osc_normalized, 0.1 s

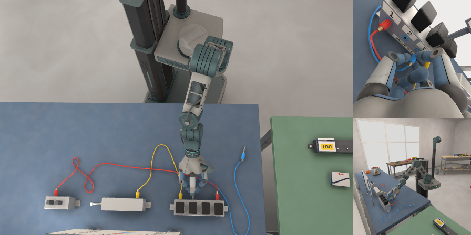R 282 -640 44, 26 -73 -63, -94 -33 0, 7, tips 0 -17 160, 25 0 157, 0 9 158, 24 0 99. Base. Camera 307 -721 1292, -15 27 -95, 94 35 -5

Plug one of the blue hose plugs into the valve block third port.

[0.000, 0.000, 0.000, 0.000, 0.000, 0.000, 1.00, 0.000, 0.048, -0.022, 0.000, 0.000, 0.000, 0.000, 0.006, -0.002, 0.000, 0.000, 0.000, 0.000, 0.000, 0.001]
